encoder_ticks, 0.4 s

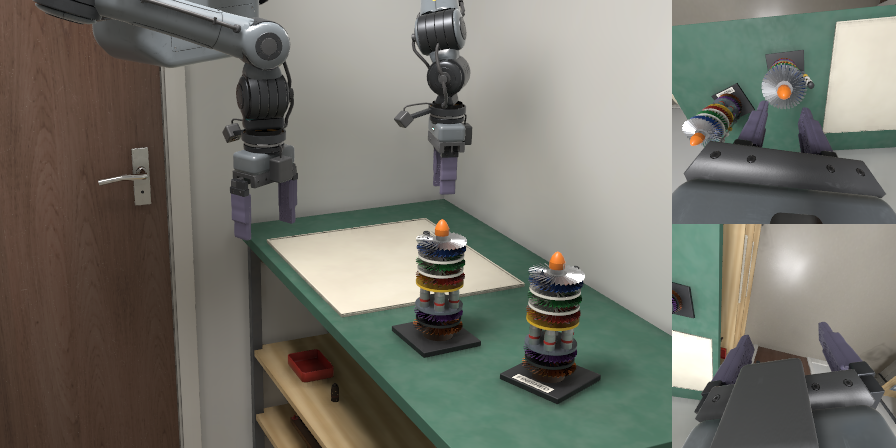R joints 103 47 -117 107 -71 3 149, 464 -266 356, 0 0 -100, 0 -100 0, 94. L joints 107 23 -131 93 -55 14 -154, 519 171 330, 0 0 -100, -73 69 0, 44. Torso joints 779. Base. Camera 1518 -1387 893, -59 73 -33, 78 63 0
3215,2579,722,3264,1240,2085,3741,94,3264,2307,555,3108,1426,2205,292,44,779,0,0,2048

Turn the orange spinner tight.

done
